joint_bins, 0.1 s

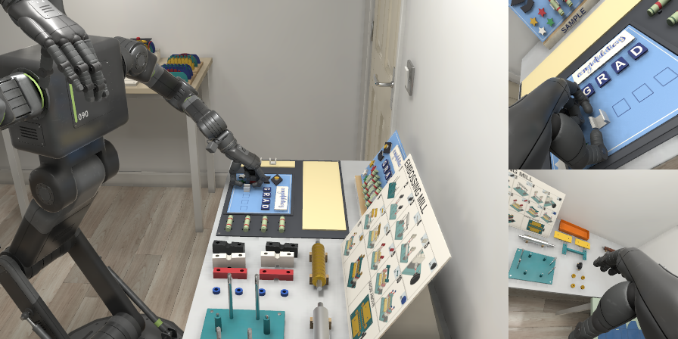R joints 115 58 -54 82 -101 114 -161, 425 -407 549, -1 0 -100, 100 0 -1, 96, tips 15 -12 123, 21 106 124, 4 106 125, -13 107 122, -28 104 102. L joints -7 54 -21 128 12 -74 65, 344 315 2, 0 0 -100, -94 -33 0, 15, tips 17 -26 106, 18 -68 108, 6 -44 74, -10 -40 64, -22 -39 59. Torso joints 348. Base. Camera 1080 -1048 818, -42 80 -44, 89 45 -2

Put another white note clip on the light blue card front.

128 128 128 128 128 128 128 255 128 128 128 128 128 128 128 128 128 128 128 128 128 128 128 130 131 127 130 130 126 130 41 128 128 128 128 128 128 128 128 128 128 128 129 128 128 128 128 128 128 128
